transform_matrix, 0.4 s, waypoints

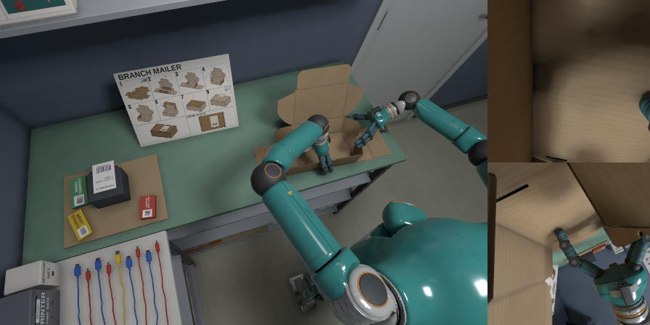R 526 -120 78, -3 87 -49, -91 18 37, 126, tips 0 -91 135, 12 77 144, -12 78 144. L 477 19 25, -10 -28 -95, 100 -1 -10, 114, tips 0 68 145, 12 -64 146, -12 -64 147. Base. Camera 93 478 959, 43 -15 -89, -30 -95 1
right matrix: -0.413 -0.910 -0.033 0.526 -0.461 0.178 0.869 -0.120 -0.785 0.374 -0.493 0.078; gripper: 0.126; thumb: 0.000 -0.091 0.135; index: 0.012 0.077 0.144; middle: -0.012 0.078 0.144
left matrix: -0.023 0.995 -0.097 0.477 0.959 -0.005 -0.283 0.019 -0.283 -0.099 -0.954 0.025; gripper: 0.114; thumb: 0.000 0.068 0.145; index: 0.012 -0.064 0.146; middle: -0.012 -0.064 0.147
base: 0.000 0.000 0.000

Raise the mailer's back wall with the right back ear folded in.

right matrix: -0.146 -0.985 -0.088 0.500 -0.519 0.000 0.855 -0.124 -0.842 0.170 -0.511 0.060; thumb: 0.000 -0.110 0.115; index: 0.012 0.102 0.129; middle: -0.012 0.102 0.129
left matrix: -0.031 0.991 -0.132 0.474 0.961 -0.007 -0.277 0.020 -0.275 -0.135 -0.952 0.014; gripper: 0.111; thumb: 0.000 0.065 0.146; index: 0.012 -0.062 0.147; middle: -0.012 -0.063 0.147
